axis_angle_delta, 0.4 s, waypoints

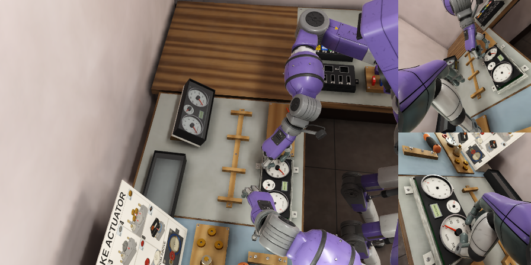R 451 84 810, -6 -4 -100, 76 65 -7, 9, tips 18 29 106, 18 65 107, 7 43 74, -10 40 66. L 496 333 923, 30 -9 -95, -17 97 -15, 95, tips 15 8 124, 21 -102 126, 4 -102 125, -12 -103 122. Camera 472 863 1996, 17 -58 -80, -98 -20 -6

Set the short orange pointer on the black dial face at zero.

right position: -0.7 -4.5 1.3; rotation: -0.02 0.02 -1.00 27.7; gripper: 1.1; thumb: 0.0 -0.2 0.0; index: 0.0 0.1 0.0; middle: 0.0 0.0 0.0; ring: 0.0 0.0 0.0
left position: 0.0 0.0 0.0; gripper: 9.5; thumb: 0.0 0.0 0.0; index: 0.0 0.0 0.0; middle: 0.0 0.0 0.0; ring: 0.0 0.0 0.0
